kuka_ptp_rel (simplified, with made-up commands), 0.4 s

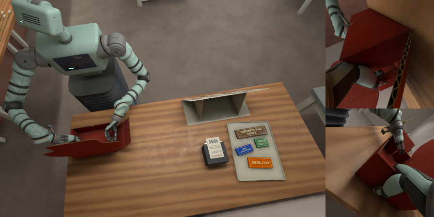R joints 42 47 -41 99 104 -75 -24, 455 -128 20, 1 3 -100, 8 100 3, 5, tips 12 34 104, 17 50 104, 3 52 104. L joints 10 25 -25 117 23 -37 -50, 498 117 59, 90 11 -42, -18 98 -12, 0, tips 13 -33 104, 18 -43 105, 3 -45 106. Torso joints 226. Base. Camera 821 407 1053, -43 3 -90, 16 99 -4

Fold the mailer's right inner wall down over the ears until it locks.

R: PTP_REL {A1 -0.17, A2 -0.26, A3 -0.08, A4 -0.37, A5 -0.22, A6 0.18, A7 -0.39}
R: GRIP(0.0)
R: SET_thumb({thumb_x 1.3, thumb_y 5.0, thumb_z -3.6})
R: SET_index({index_x 0.2, index_y -3.7, index_z -2.1})
R: SET_middle({middle_x 0.0, middle_y -1.5, middle_z -0.5})
L: PTP_REL {A1 0.49, A2 0.48, A3 0.51, A4 2.23, A5 1.42, A6 -3.20, A7 1.43}
L: GRIP(3.5)
L: SET_thumb({thumb_x -1.6, thumb_y 9.5, thumb_z 2.5})
L: SET_index({index_x 0.2, index_y -6.2, index_z 0.5})
L: SET_middle({middle_x -0.4, middle_y -6.3, middle_z 1.6})
